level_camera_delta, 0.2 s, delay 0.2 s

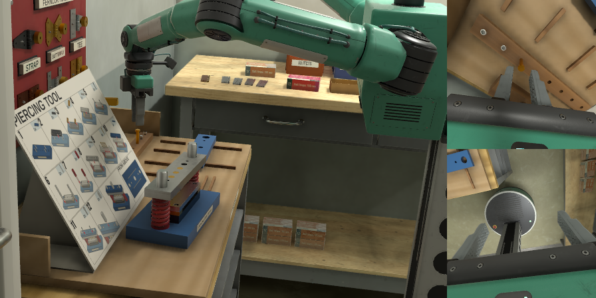R 140 226 1874, 0 100 -1, 16 1 99, 110. L -193 465 1642, 1 100 0, 38 0 -92, 26. Base. Camera 566, 2 31 95, 100 -6 0

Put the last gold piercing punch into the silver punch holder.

R500500500 L501512501 B500500500
